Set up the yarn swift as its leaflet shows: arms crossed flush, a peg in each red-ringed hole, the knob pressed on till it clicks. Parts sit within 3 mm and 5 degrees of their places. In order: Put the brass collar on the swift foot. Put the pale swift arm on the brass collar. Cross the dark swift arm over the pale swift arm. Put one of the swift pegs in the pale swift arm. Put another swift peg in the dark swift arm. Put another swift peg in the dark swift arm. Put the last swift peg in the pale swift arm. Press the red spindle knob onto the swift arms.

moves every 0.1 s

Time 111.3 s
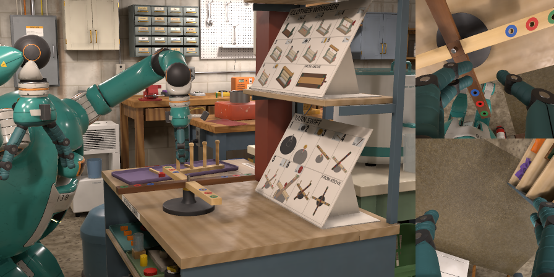C510 R406561517500600500565500576126t500425646i512574647m488574647e341535502 L477577626504600502503502400031t500525645i512476647m488476646e458511697

L496499552500500501500t500493498i500506498m500505499
L495499553t500498500i500503500m500503500e487500551
L495499554500500501500t500494499i500505499m500505499e483501550
L495498554t500502501i500499501m500499501e481505550
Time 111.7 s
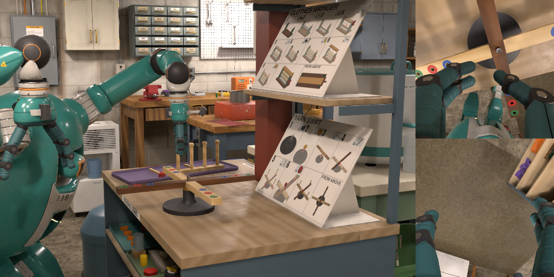C510 R406561517500600500565500576126t500425646i512574647m488574647e341535502 L475576649503600501503501400023t500520645i512480646m488480646e453511720

L496499554t500502501m500499501e479508548
L496499554500500501500e476511546
L496499554e473513544
L496499554501500501500e470513542
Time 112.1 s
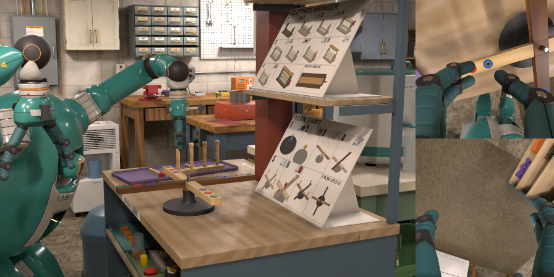C510 R406561517500600500565500576126t500425646i512574647m488574647e341535502 L473576672502600501503501400026t500522646i512479647m488479647e442516741

L495499554501500501500
L496499554
L496499554
L496499553
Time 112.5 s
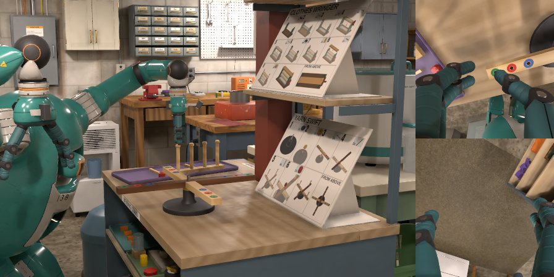C510 R406561517500600500565500576126t500425646i512574647m488574647e341535502 L470575696502600501503501400026t500522646i512479647m488479647e427523757

L495499553500500501500
L495499554
L496499554
L496500554
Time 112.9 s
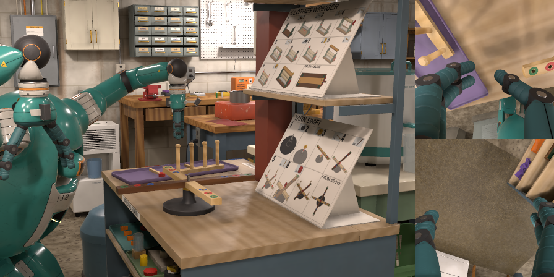C510 R406561517500600500565500576126t500425646i512574647m488574647e341535502 L468575720501600500503500400026t500522646i512479647m488479647e412532766

L496501554501500501500e471518512
L496503552e476514508
L497508544e478510506
L497513535e481506504
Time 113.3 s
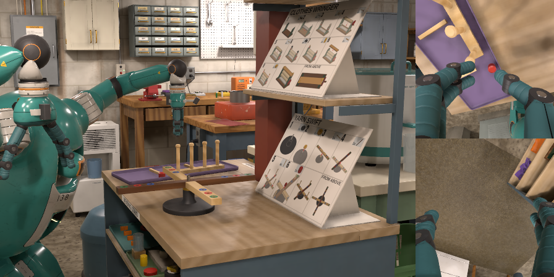C510 R406561517500600500565500576126t500425646i512574647m488574647e341535502 L466577742500600501503501400026t500522646i512479647m488479647e400538770

L498516519
L500515506500500500500
L500509500
hold
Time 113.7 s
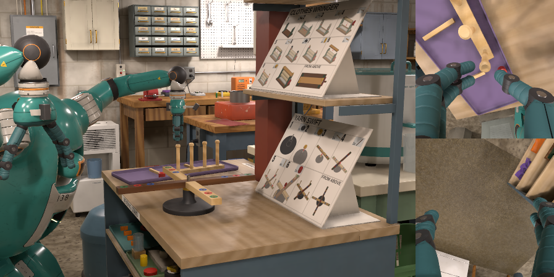C510 R406561517500600500565500576126t500425646i512574647m488574647e341535502 L465583747499600501503501400026t500522646i512479647m488479647e397539771

L500500500
hold
L500501500t500497500i500503500m500503500
L500509498t500495499i500504499m500505499
L501519497t500498500i500503500m500503500
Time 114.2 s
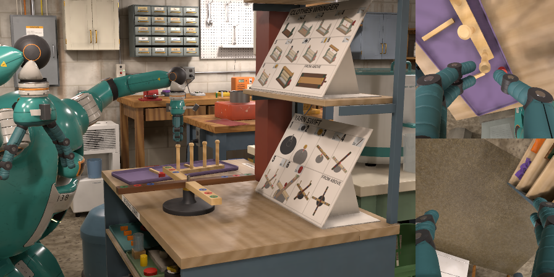C510 R406561517500600500565500576126t500425646i512574647m488574647e341535502 L465584746499600501503501400022t500520645i512481647m488481647e396539771

L501525498t500494498i500505498m500506498
L500527500t500501500i500501500m500499500
L499524500i500499500m500499500
L500519500i500498501
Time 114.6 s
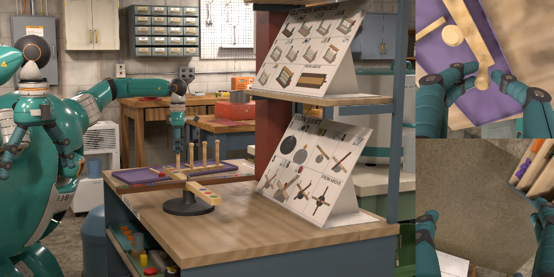C510 R406561517500600500565500576126t500425646i512574647m488574647e341535502 L465595746499600501503501400018t500518645i512483646m488483646e396538771

L500510500t500501501
L500503500
hold
hold
Lt500495500i500504500m500503500
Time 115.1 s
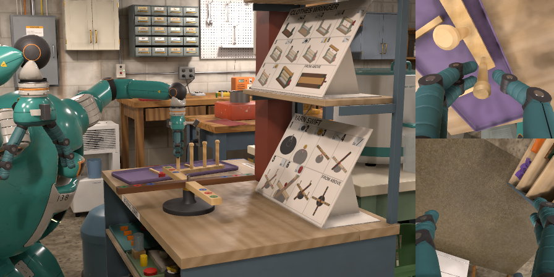C510 R406561517500600500565500576126t500425646i512574647m488574647e341535502 L466598746499600501503501400020t500519646i512482647m488482646e395538771

Lt500494500i500505500m500504500
Lt500494500i500505500m500504500
Lt500496500i500505500m500504500
Lt500499500i500501500m500500501
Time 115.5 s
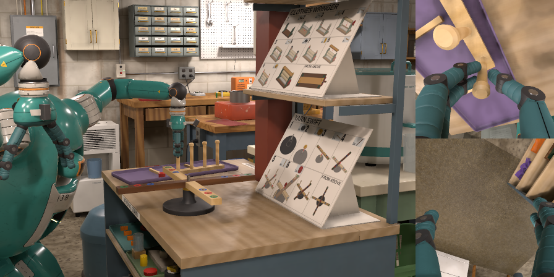C510 R406561517500600500565500576126t500425646i512574647m488574647e341535502 L466598746499600501503501400008t500512646i512488647m488487646e395538771

Lt500497498i500502499m500502499
Lt500499500i500502500m500503500
Lt500497499i500502499m500502499
hold
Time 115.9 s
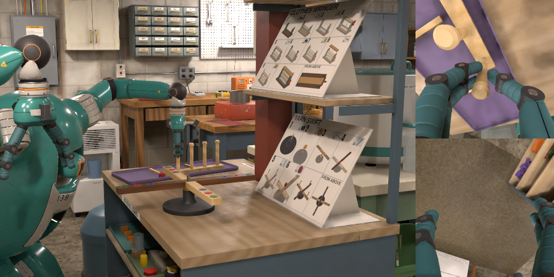C510 R406561517500600500565500576126t500425646i512574647m488574647e341535502 L466598746499600501503501400006t500511645i512489646m488488646e395538771

Lt500497499
Li500501500
L500499500m500502500
L500493500e500505501
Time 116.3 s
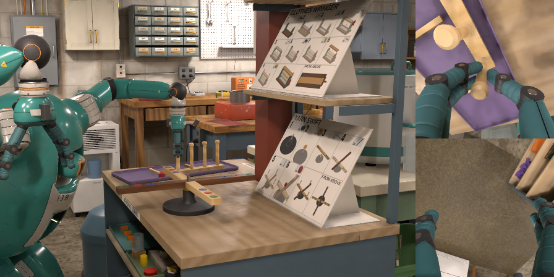C510 R406561517500600500565500576126t500425646i512574647m488574647e341535502 L465597746499600501503501400005t500511645i512489646m488487647e395538771

L500486500
L500481498
L501480494
L505479480
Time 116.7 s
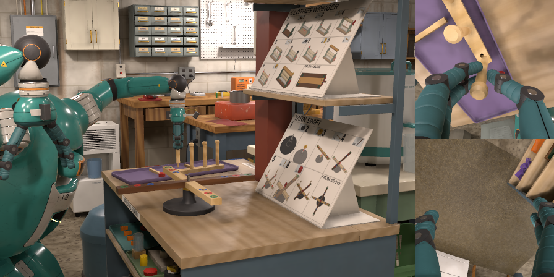C510 R406561517500600500565500576126t500425646i512574647m488574647e341535502 L466589744500600501503501400005t500511645i512489646m488488647e396539771

L508480465
L509484454
L510488448501500500500
L511491446
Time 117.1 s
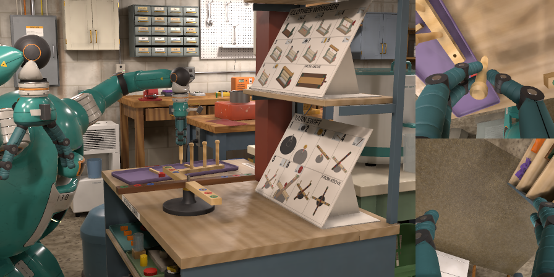C510 R406561517500600500565500576126t500425646i512574647m488574647e341535502 L470583724500600502503502400005t500511645i512489646m488488647e409533768

L511493446
L510493446
L511493446
L511493446e538481470
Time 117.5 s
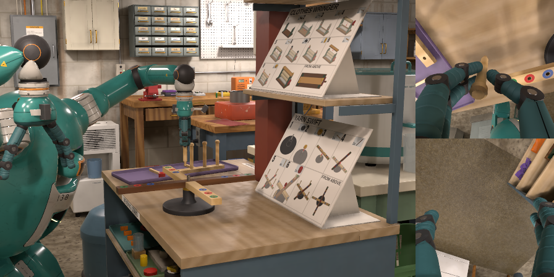C510 R406561517500600500565500576126t500425646i512574647m488574647e341535502 L475580700500600502503502400005t500511645i512489646m488488647e426526758

L511493446e535479467
L511492446500500499500
L510493446
L510493446
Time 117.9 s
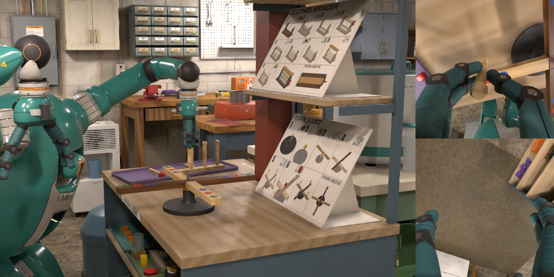C510 R406561517500600500565500576126t500425646i512574647m488574647e341535502 L480576676500600503503503400005t500511645i512489646m488488647e442518742

L511493446
L511493447500500499500e524488453
L511494447
L510493446
